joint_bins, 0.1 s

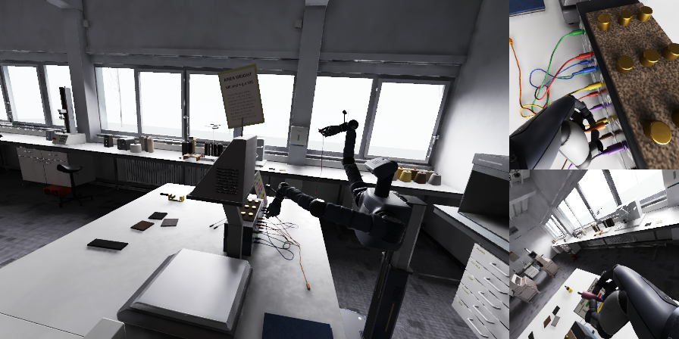R joints 159 59 -79 88 -100 107 -68, 388 -372 673, 82 44 -38, 43 -90 -10, 2, tips 18 34 106, 19 57 108, 7 44 64, -10 43 57, -22 41 52. L joints 96 -6 -94 50 -103 86 -15, 684 -69 124, 46 -46 -76, 6 -84 54, 2, tips 18 -34 106, 18 -57 108, 6 -45 63, -10 -43 57, -22 -41 51. Torso joints 720. Base. Camera 545 1231 761, 18 -95 -25, -98 -20 7

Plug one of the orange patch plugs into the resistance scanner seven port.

128 128 128 128 128 128 128 0 128 128 128 128 128 128 128 128 128 128 128 128 128 128 128 128 126 128 124 128 127 125 0 128 128 128 128 128 128 128 128 128 128 128 128 128 128 128 128 128 128 128
